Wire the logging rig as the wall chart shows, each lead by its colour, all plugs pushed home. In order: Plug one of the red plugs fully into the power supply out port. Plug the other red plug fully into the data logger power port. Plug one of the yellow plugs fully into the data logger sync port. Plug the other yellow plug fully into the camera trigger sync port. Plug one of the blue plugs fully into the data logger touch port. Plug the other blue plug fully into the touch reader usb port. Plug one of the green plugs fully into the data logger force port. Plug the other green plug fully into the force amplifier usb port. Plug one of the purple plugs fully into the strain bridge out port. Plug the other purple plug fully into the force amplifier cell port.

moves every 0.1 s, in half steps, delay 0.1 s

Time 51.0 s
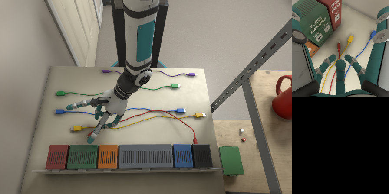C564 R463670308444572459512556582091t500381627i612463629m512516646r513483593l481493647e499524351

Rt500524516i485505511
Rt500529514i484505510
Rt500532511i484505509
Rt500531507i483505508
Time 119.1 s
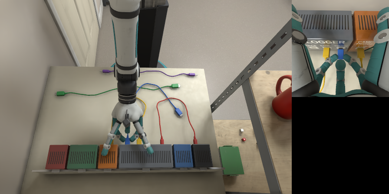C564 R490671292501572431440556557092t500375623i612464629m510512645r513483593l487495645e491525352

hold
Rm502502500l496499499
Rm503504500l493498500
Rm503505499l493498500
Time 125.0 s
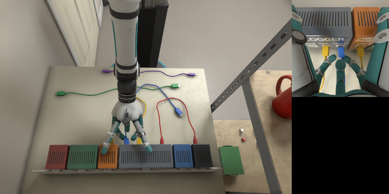C564 R489672293501572431441556558094t500375623i612464629m509518646r513483593l480494648e491526352

Rm504491501l504503500
Rm496498500l502501499
Rm493500499l500499499
Rm494503499
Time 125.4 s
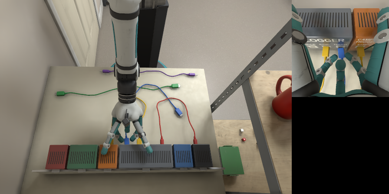C564 R489672293501572431440556557094t500375623i612464629m515512648r513483593l484496647e491526352

Rm494503499
Rm492503498
Rm492502497
R497500509
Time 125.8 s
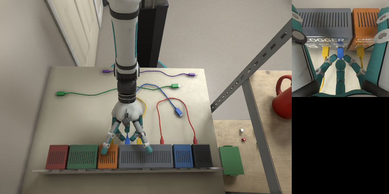C564 R489672293501572431441556557093t500375623i612464629m508516646r513483593l483495647e491526352

R494502514m499498499
R495502516m504496501
R498504513m505497502
R499502509m504499501
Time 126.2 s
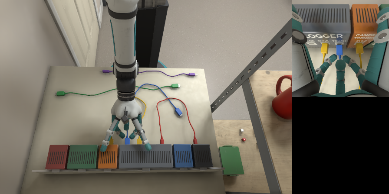C564 R488672295501572431441556557092t500375623i612464629m507515646r513483593l483494647e490526352

hold
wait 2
Rm496494499l507502499
hold
Rm496494499l508503499
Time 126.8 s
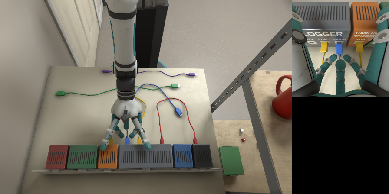C564 R488673296501572431441556557092t500375623i612464629m509513646r513483593l484495647e490526352

Rm495493498l509503497
hold
Rm495492497l511504495
Rm494492496l512504494
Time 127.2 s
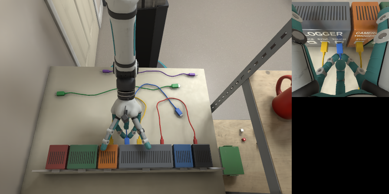C564 R488673296501572431440556557087t500375623i612464629m506508646r513483593l490497647e490526352

Rm493491495l513505492
Rm491490493l515506490
Rm489489490
R499498498m488489490l514507490
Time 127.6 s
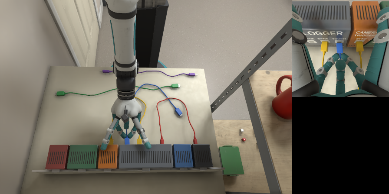C564 R488673296501572431440556557087t500375623i612464629m506506647r513483593l491496647e490526352

hold
hold
R504496499
R508496498
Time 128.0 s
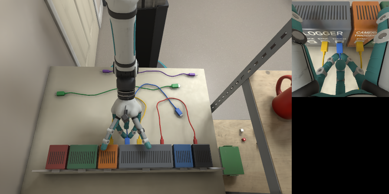C564 R489673296501572431440556557086t500376623i612464629m505506646r513483593l491496647e490526352

R507496496
R502496493m497496497l507503496
R500496487m496493495l512505492
R500494481m496491493l515506490
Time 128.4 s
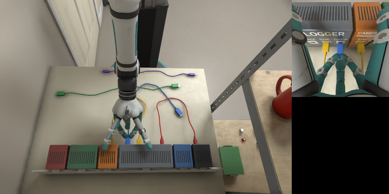C564 R489672296501572431441556558087t500376623i612464629m504508647r513483593l490497647e491526352

R499494477m495487492
R497492476m495484490l516502490
R497492476m497482490l517498490
R498490473
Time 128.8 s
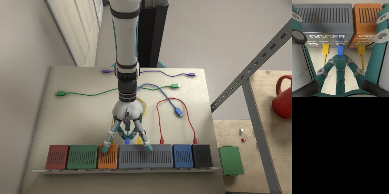C564 R490672294501573432441555558089t500376623i612464629m505511648r513483593l490500647e491526352

R499494477
hold
R497496484
R498496492
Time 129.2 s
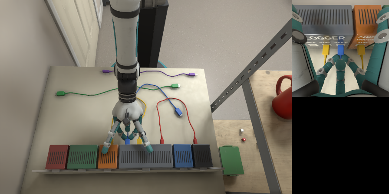C564 R490672294501573432441555559089t500376623i612464629m505511647r513483593l490499647e491526352

R498496492
R497496490
hold
hold
Rm504506501l493498501
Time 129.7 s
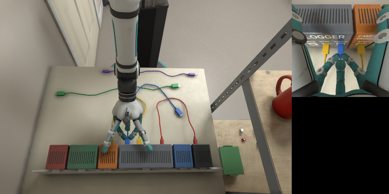C564 R490672294501573432440556558088t500376623i612464629m507508647r513483593l491496646e491526352

hold
Rm505506500l493498500
Rm507505500l494495500
Rl495492500
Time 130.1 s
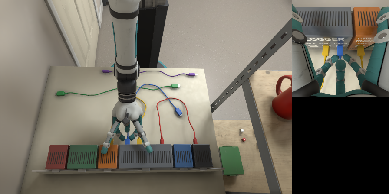C564 R489672293501572431440556558093t500376623i612464629m511514647r513483593l485497646e491526352

Rm501500500l495491500
Rm498499501l498497501
Rl499502502
Rm498499500l502508501
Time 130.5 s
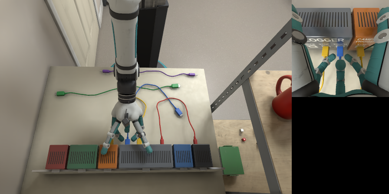C564 R489672293501572431440556557094t500375623i612464629m512515647r513483593l482490646e491526352

Rl504511500
Rl502504500
Rl500498500
Rl500494499
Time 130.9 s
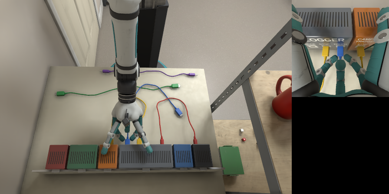C564 R489672293501572431440556557093t500375623i612464629m511514647r513483593l483498647e491526352

Rl499491499
Rl500497499
R499498503l499501500
hold
